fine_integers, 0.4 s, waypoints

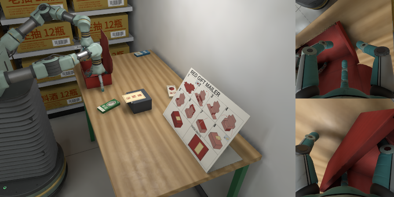R 613 58 14, 0 2 -100, -22 98 2, 140, tips 0 -77 147, 69 40 146, -68 38 147. L 556 269 112, 0 0 -100, -21 98 0, 67, tips 0 42 147, 36 -21 146, -36 -21 146. Base. Camera 680 -1291 828, 15 80 -58, 98 -18 0
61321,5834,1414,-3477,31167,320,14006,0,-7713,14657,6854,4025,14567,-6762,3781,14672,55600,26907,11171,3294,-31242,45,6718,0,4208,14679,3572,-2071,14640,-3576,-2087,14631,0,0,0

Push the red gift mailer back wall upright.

61534,5634,-747,-3342,31146,-275,12508,0,-7264,14699,4688,2497,15078,-7234,3824,14501,55990,26946,10921,3290,-31213,52,6715,0,4282,14676,3559,-2052,14650,-3581,-2083,14640,-5,-4,-1
